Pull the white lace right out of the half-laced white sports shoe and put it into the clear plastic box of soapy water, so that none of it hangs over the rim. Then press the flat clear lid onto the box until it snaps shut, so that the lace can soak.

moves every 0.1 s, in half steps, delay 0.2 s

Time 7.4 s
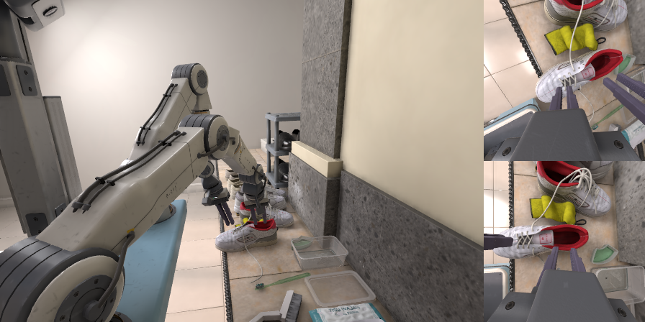C516 R515620452513591538599486500024e481522371 L486622454532594509594469482008e462489441

R502504501 L500502500
R509518519502502501500 L504504498500508500500
R518536536 L507506498500516500500
R522552544 L511508496498524499500
R521558543 L511510496498528499500
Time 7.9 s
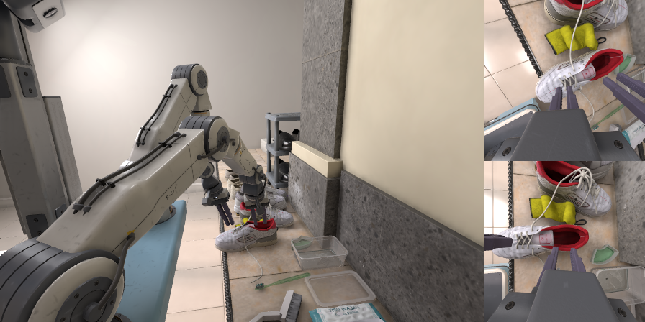C516 R515620452513591538599486500024e481524371 L486623454532594509594470482008e462490441

R515562534 L511510496500526500500
R511562526 L508508496500522500500
R509562522 L505506496500516500500
R507556518500502500516
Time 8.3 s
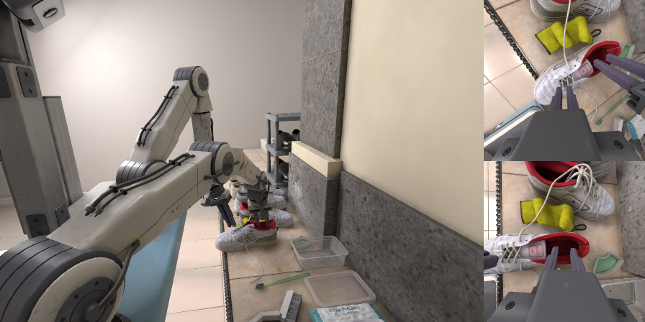C516 R518629459513591538599486499024e483539374 L488624453534594503590469469008e462491443

R505540514
R502500501500500500500 L500500500500500500500
hold
hold
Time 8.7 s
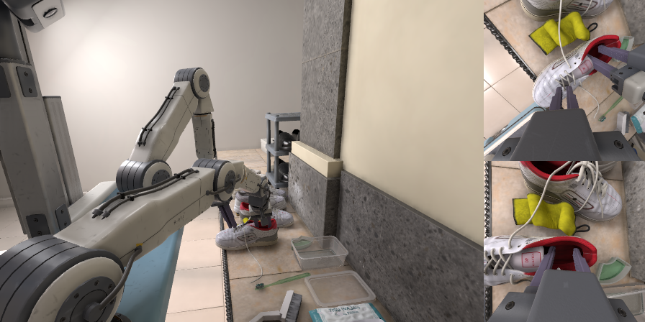C516 R519635461513591539599486499035e483547375 L489625453534594501588469463008e463492443

R502500501502500501489
hold
R500502500
hold
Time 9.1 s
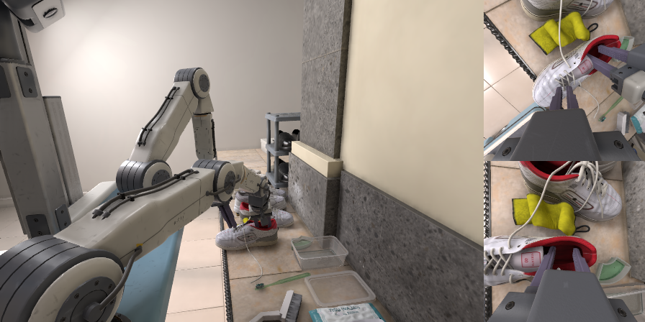C516 R519635461514591538599485499024e483548375 L489625453534594501588469463008e463492443

hold
R499506502
R499510502500500500503
R497514500
R500500500
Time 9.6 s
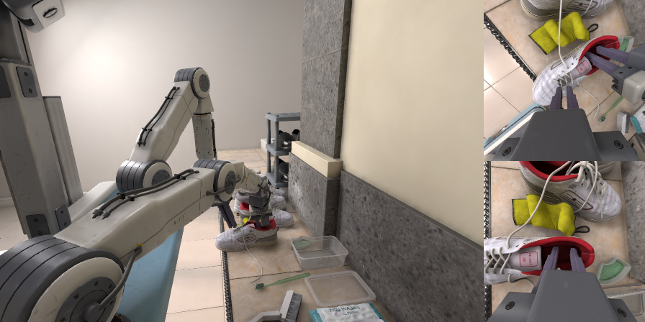C516 R519635461513591539599486499024e483548375 L489625453534594501588469463008e463492443

hold
hold
hold
hold
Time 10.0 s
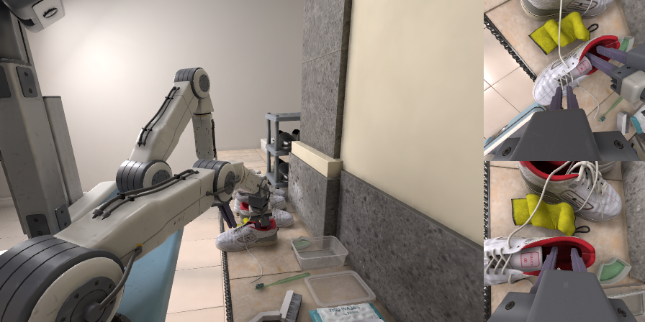C516 R519636461514591539599485499027e483548375 L489625453534594501588469463008e463492443

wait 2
R498502499
R498508499500500503500
R498512499
R498518499
R500500500500500500500
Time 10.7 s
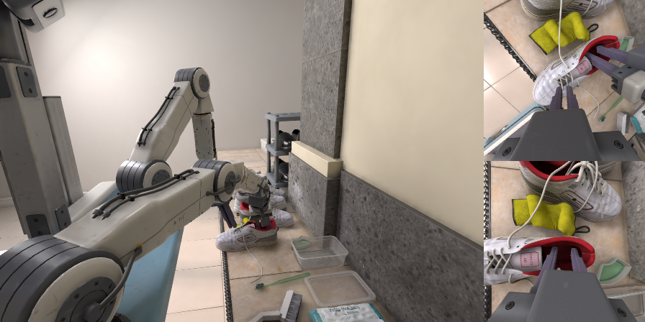C516 R519635461513591539599486499027e483548375 L489625453534594501588469463008e463492443

hold
hold
hold
hold
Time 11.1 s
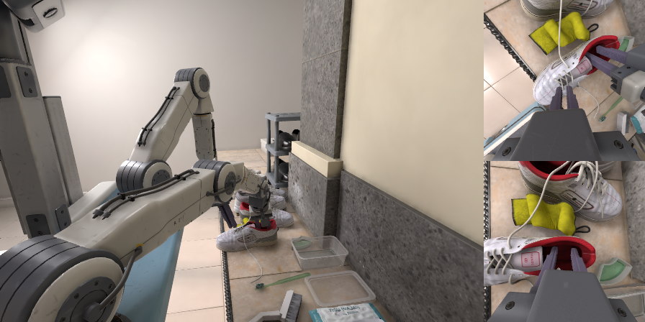C516 R519636461513591539599486499027e483548375 L489625453534594501588469463008e463492443

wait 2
R499500502
R495500504499500502500
R492502507500500503500
R491506506
R494510505
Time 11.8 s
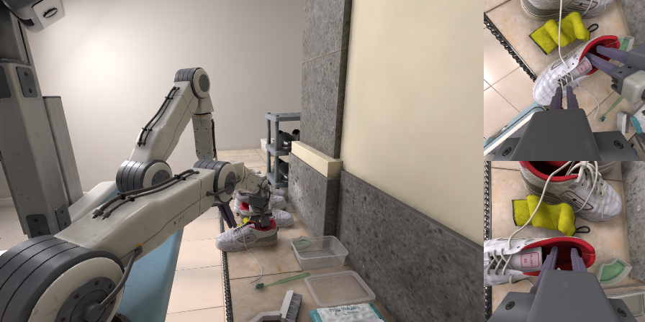C516 R519635462513591539599486499027e483548375 L489625453534594501588469463008e463492443

R496512505
R498514503
R499516502
R499516502
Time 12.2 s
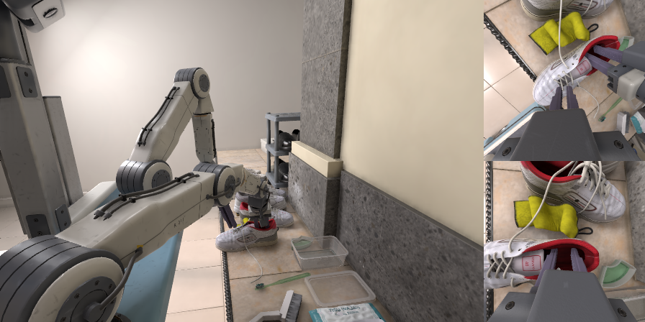C516 R518637463512591539599487499027e483551376 L489625453534594501588469463008e463492443

R502516501
R500514500
hold
R500506500
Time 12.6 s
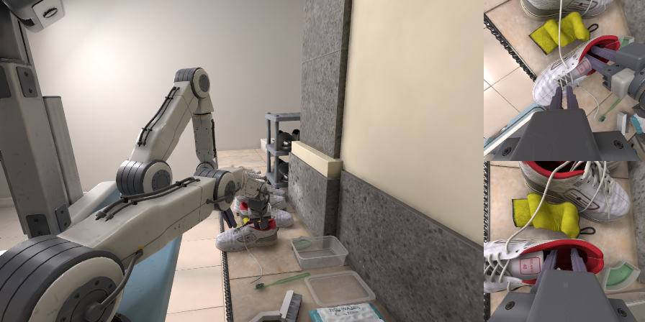C516 R518639463512591539599487499027e483554376 L489625453534594501588469463008e463492443

hold
hold
hold
R502506491498506503500
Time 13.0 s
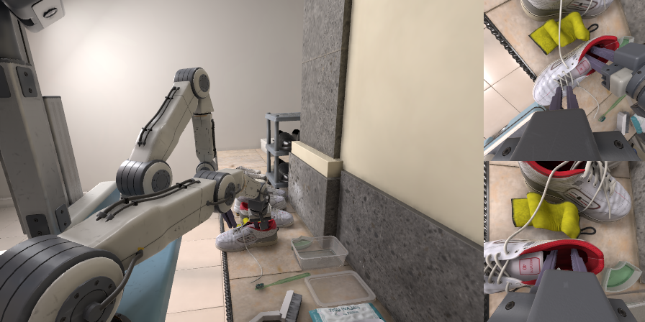C516 R518640463512591539599488499027e483555376 L489625453534594501588469463008e463492443

R501504481497510508500
R503504472494514511500
R504504468493516512500
R504504468493518512500
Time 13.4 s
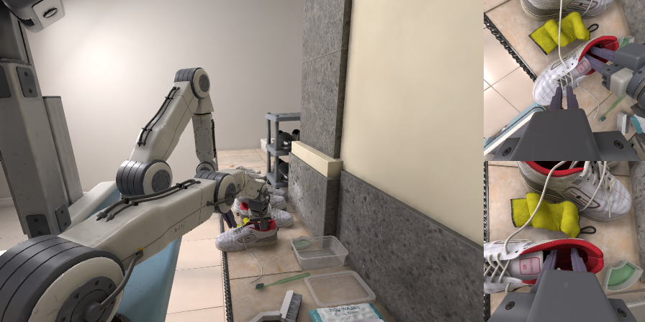C516 R518640463512591539599488498027e483554375 L489625453534594501588469463008e463492443

R505504466492518511500
R503504465492518511500
R504506468492516511508
R501506476494512511500
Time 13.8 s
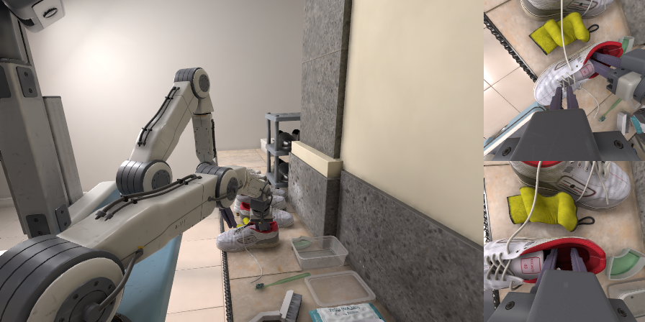C516 R518640458509593535599495488027e484551375 L489625453534594501588469463008e463492443

hold
R500502493
R501502496
hold
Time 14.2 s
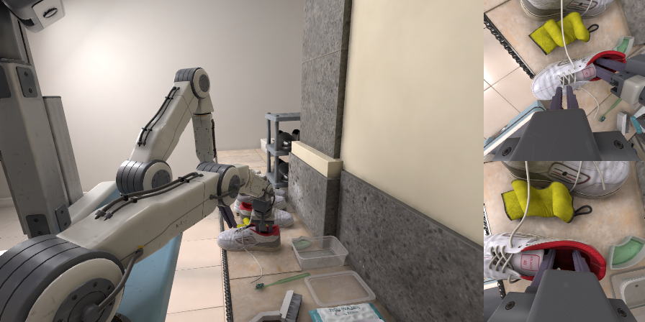C516 R519640454506595531598500481034e486550374 L489625453534594501588469463008e463492443

hold
R504502498500508503500 L504504505500508500500
R505502496501516506500 L509508512500516500500
R508500496501520506500 L511510516500522500500
R508502496502520507503 L511510516500522500500
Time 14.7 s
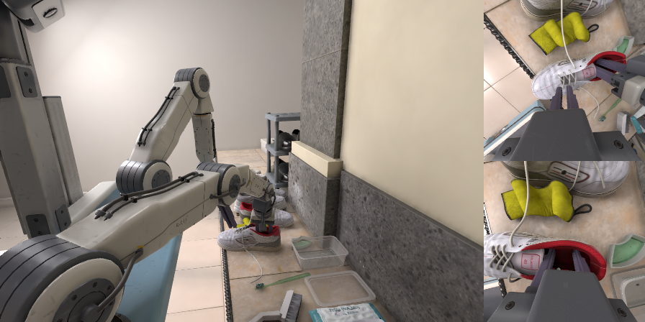C516 R519640454506595531598501480034e486549374 L489625453534594501587469462008e463492443

R507504498501516506500 L507508510500516500500
R504506498500510503507
R502510497500504503500
R500512497
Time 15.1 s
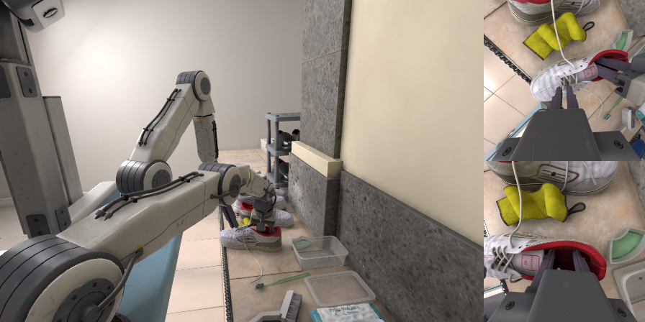C516 R520640454507595531595503470035e486549374 L490626455534594497582469453008e463494446

hold
hold
hold
L506504509502510501500
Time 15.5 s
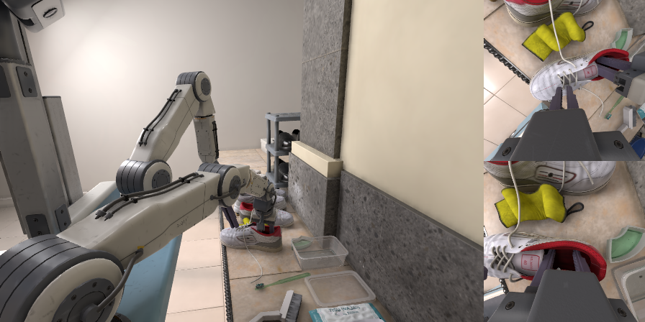C516 R520640454507595531595503469035e486550374 L490627456534594497582469451008e463494446

L511510516502518501500
L514516518500522500500
L514518515500518500500
L511520508500512500500
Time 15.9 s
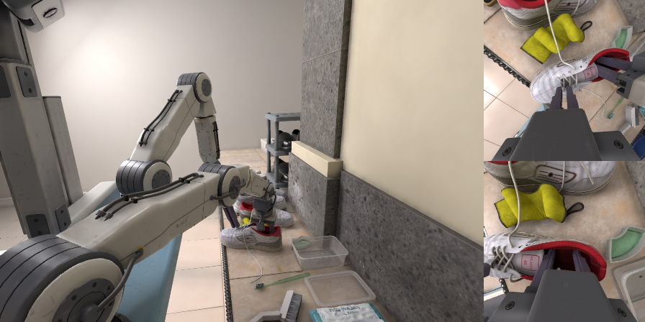C516 R520640454507595531595503469035e486550374 L491628457533594495579470447008e464495446

L509520504
L506514502
L504510501500500500495
hold
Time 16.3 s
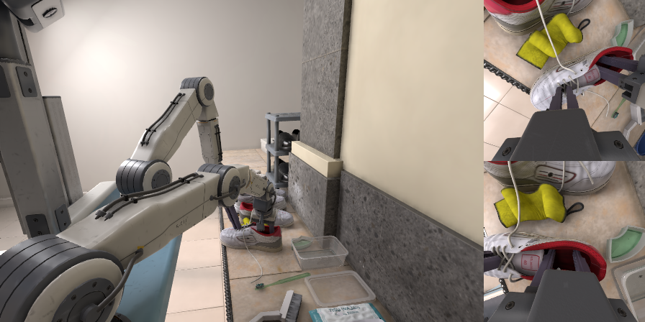C516 R520640454508595530595503468035e486550374 L493630458533594493575469441008e465498449

hold
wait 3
L499504494
L495500486
L491498481
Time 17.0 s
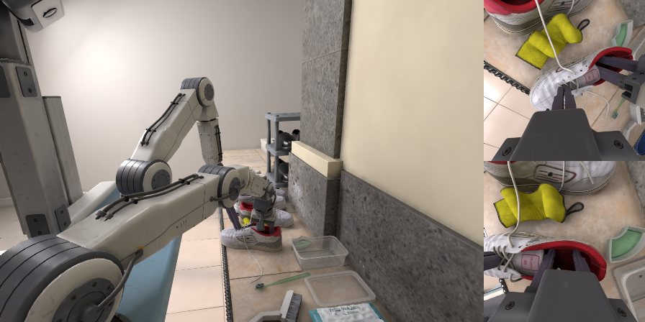C516 R520640454507595530595503468035e486551374 L493630459533594493575469441002e465499449

L487496473
L486496472
L486496472
R502512497 L487496478
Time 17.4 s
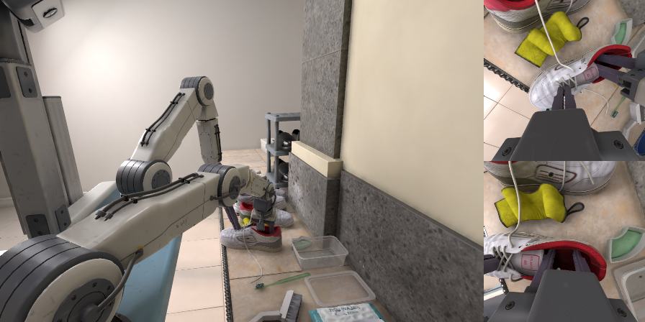C516 R520640454507595531595503469035e486550374 L492630457533594493575469442002e465498448

hold
L494500488
hold
hold
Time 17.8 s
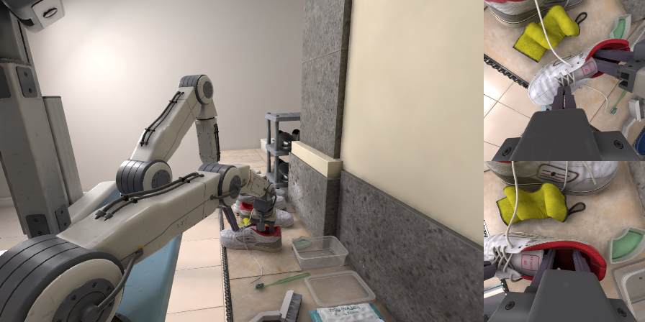C516 R520640454506595531596503471035e486550374 L491629454533594494575470441002e465497447

hold
hold
L492500487
L489500484
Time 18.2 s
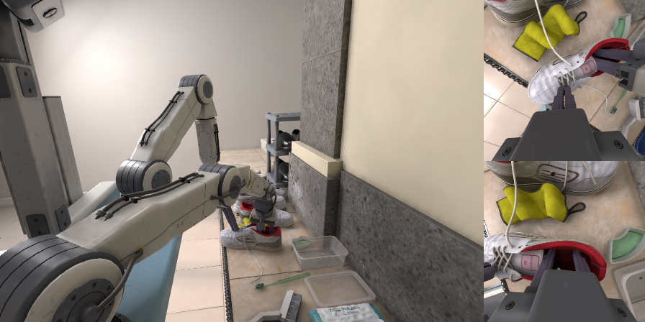C516 R520640454506595531596503471035e486550374 L491629454533594494575470441002e465497447

L489500482
hold
R504512498
hold
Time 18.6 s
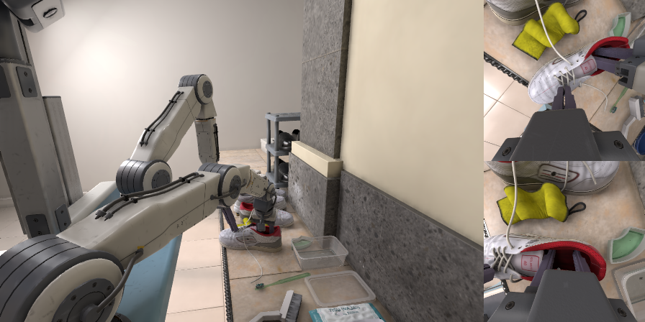C516 R520640454506595531596503471035e486550374 L490629453533594494575470441002e464496447

hold
hold
L500500500500500500500
hold
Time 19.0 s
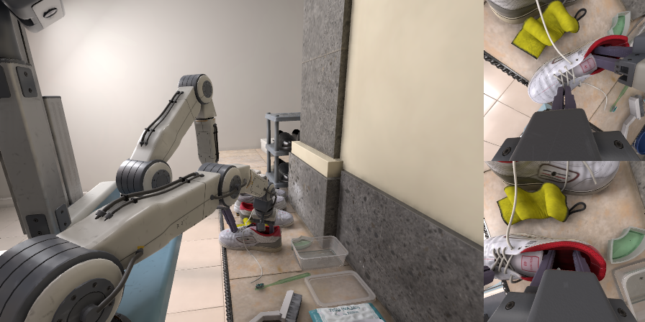C516 R520640454506595531596504471035e486550374 L490629452533594494575470441002e464496447

hold
hold
hold
L500500500500500500500
hold
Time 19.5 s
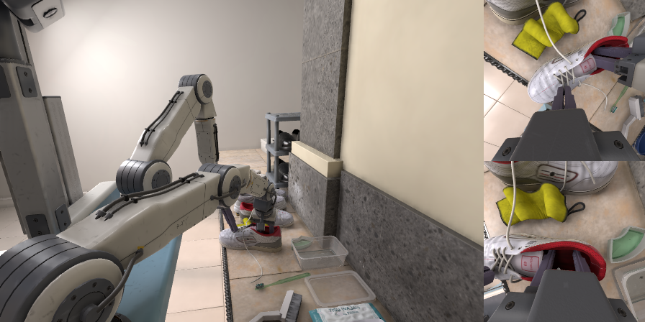C516 R520640454506595531595504470035e486550374 L490629453534594494575470441002e464496447

hold
hold
L498500499500500500512
hold
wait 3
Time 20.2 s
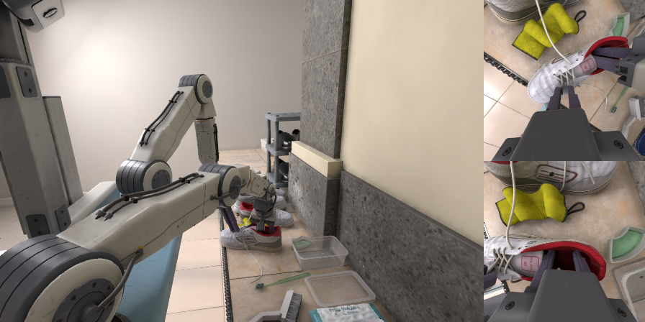C516 R520640454506595531595504469035e486550374 L490629453534594494575469441014e464496447

L500488503496500502500
L499474512
L502468524498500503500
L508472533
L510482530
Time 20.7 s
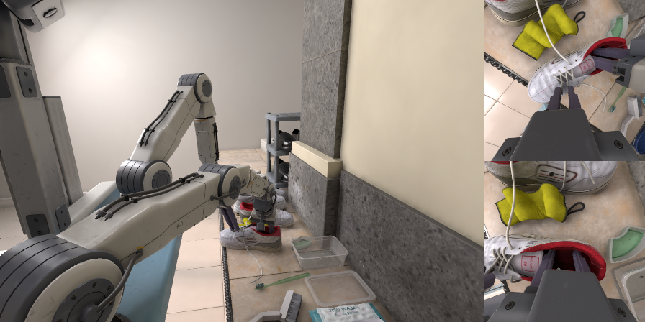C516 R520640454506595531595504469035e486550374 L491627453534594493575469441014e464495446

hold
L504496508
hold
L502500501
